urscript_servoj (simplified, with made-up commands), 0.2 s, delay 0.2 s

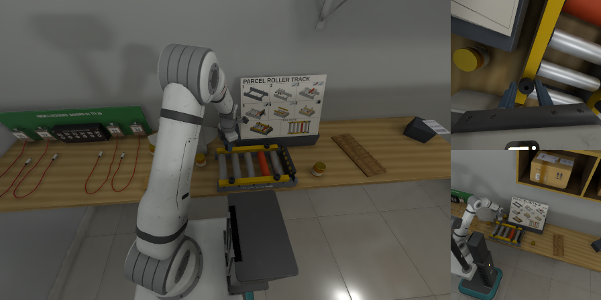R joints 113 37 105 0 38 -136, -147 -488 94, 0 0 -100, -39 92 0, 37. Torso joints 580. Base. Head -95 50. Camera -84 74 746, -6 -64 -77, -100 9 0
servoj([1.9708, 0.6497, 1.8292, -0.0016, 0.6595, -2.3658])
rq_move(170)
set_torso([0.580])
set_base([0.000, 0.000, 0.0000])
set_head([-1.6616, 0.8790])

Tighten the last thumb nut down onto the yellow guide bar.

servoj([1.9703, 0.6511, 1.8277, -0.0017, 0.6598, -2.3565])
rq_move(197)
